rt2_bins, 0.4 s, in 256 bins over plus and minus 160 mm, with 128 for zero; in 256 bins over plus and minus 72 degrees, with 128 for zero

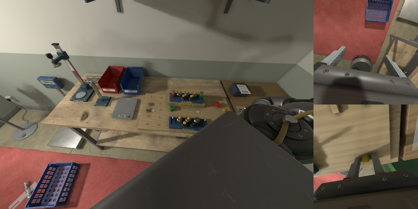R 80 -633 26, 0 0 -100, -61 -79 0, 34. L 447 758 216, 2 1 -100, 79 -61 1, 110. Base. Head -32 52. Camera 89 -40 703, 54 -33 -78, -54 -84 -1

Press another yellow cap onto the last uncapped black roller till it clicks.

0 128 128 128 128 128 128 234 128 128 128 128 128 128 0 128 128 128 128 128
